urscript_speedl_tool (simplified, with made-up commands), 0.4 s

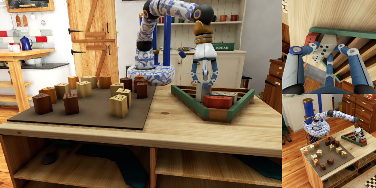R 240 176 659, 4 98 -21, 29 19 94, 33, tips 0 -36 147, 16 11 147, -14 12 147. Base. Camera 285, -1 30 95, 100 2 0

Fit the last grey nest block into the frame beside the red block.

speedl(in_tool([0.001, -0.007, 0.018, -0.11, 0.00, 0.01]), a=5)
rq_move(221)
set_thumb([0.000, 0.000, 0.000])
set_index([0.000, 0.000, 0.000])
set_middle([0.000, 0.000, 0.000])
set_base([0.000, 0.000, 0.000])
